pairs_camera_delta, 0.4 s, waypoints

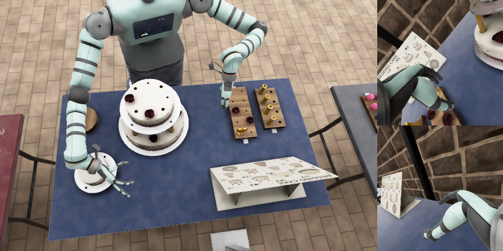R -237 188 945, 79 -5 61, 33 87 -36, 81, tips 13 -1 104, 18 79 105, 3 128 86. L 154 -114 1096, -5 39 92, -2 -92 39, 53, tips 12 -6 104, 18 -72 105, 3 -73 105. Base. Camera 1117, 5 -39 -92

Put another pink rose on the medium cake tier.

R: position x=+0 y=+0 z=+0 thumb thumb_x=+0 thumb_y=+0 thumb_z=+0 index index_x=+0 index_y=-1 index_z=+0 middle middle_x=+0 middle_y=+0 middle_z=+0 | L: position x=+87 y=+18 z=+74 rotation rx=+0.2 ry=-1.9 rz=-5.3 grip=+1 thumb thumb_x=+0 thumb_y=+0 thumb_z=+0 index index_x=+0 index_y=+0 index_z=+0 middle middle_x=+0 middle_y=+0 middle_z=+0 | base forward=+0 left=+0 turn_left=+0.0
